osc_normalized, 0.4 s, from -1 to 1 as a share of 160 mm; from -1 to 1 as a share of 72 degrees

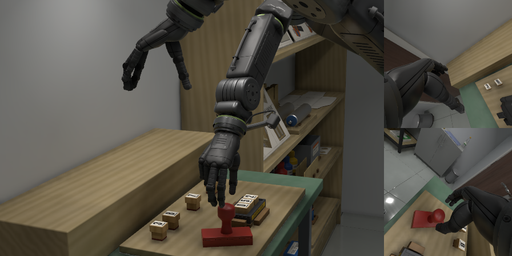R 442 56 114, 0 0 -100, 22 98 0, 54, tips 13 6 104, 20 72 106, 5 73 105, -8 34 55, -18 33 50. L 542 128 339, 0 0 -100, -100 0 0, 81, tips 13 10 103, 18 -89 104, 3 -90 105, -11 -90 102, -24 -88 86. Base. Camera 237 1081 506, 24 -94 -24, -97 -25 -3

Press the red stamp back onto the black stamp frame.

[-0.006, 0.004, -0.108, 0.000, 0.000, 0.000, -0.07, 0.000, 0.037, 0.000, 0.000, -0.024, 0.000, 0.000, -0.032, 0.000, 0.000, 0.000, 0.000, 0.000, 0.000, 0.000, 0.000, 0.000, 0.000, 0.000, 0.000, 0.000, -1.00, 0.000, 0.000, 0.000, 0.000, 0.000, 0.000, 0.000, 0.000, 0.000, 0.000, 0.000, 0.000, 0.000, 0.000, 0.000, 0.000, 0.000, 0.000]
